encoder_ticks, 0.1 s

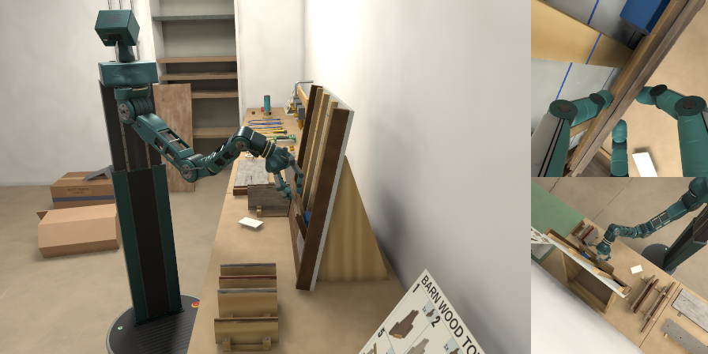R joints -31 50 79 30 -71 152, 592 405 1093, 21 35 -91, -39 -83 -40, 34, tips 0 -18 155, 25 14 153, -25 14 152. Torso joints 698. Base. Camera 1666 -202 1589, -85 40 -34, 43 90 -2
1691,2617,2941,2384,1240,3780,34,0,-18,155,25,14,153,-25,14,152,698,0,0,2048

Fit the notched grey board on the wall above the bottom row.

1695,2595,2971,2405,1275,3774,41,0,-23,154,29,17,153,-29,17,152,698,0,0,2048
